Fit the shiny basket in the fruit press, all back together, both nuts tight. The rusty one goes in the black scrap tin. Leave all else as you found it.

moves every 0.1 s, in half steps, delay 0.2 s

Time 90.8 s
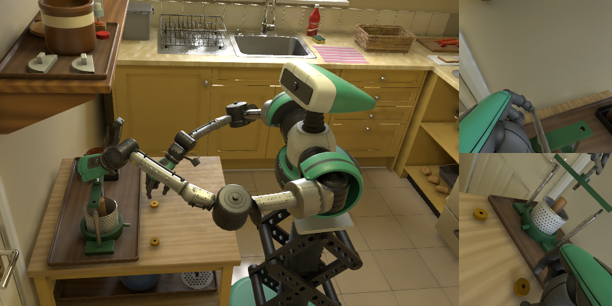C533 R450755558490599492422487439032t515514625i515579625m506543575r490540566l479539559e523714646 L407703517492585553599500516060t516506625i516407626m507455563r490457556l478458551e512683463

hold
hold
L503498500
L503502500
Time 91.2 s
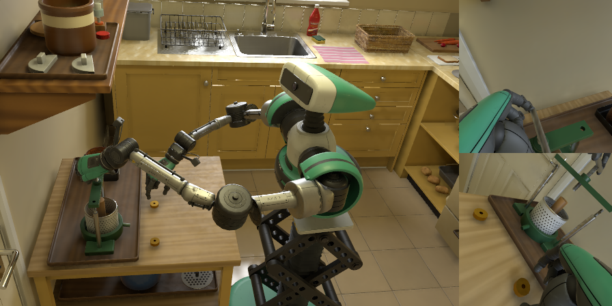C533 R450755558490599492422487439033t515514625i515580625m506543575r490540566l479539559e523714646 L407703517492585553599500516060t516506625i516407626m507455563r490457556l478458551e512683463

L501506498
L501508498
L501508498
L502508501
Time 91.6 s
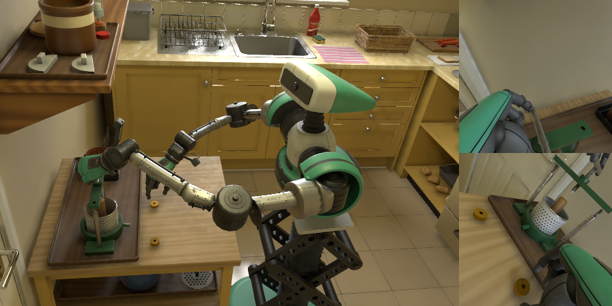C533 R450755558490599492422487439033t515514625i515580625m506543575r490540566l479539559e523714646 L407705517492585553599500516060t516506625i516407626m507455563r490457556l478458551e512684463

L502508501
L503508500
L501508498
L501508498
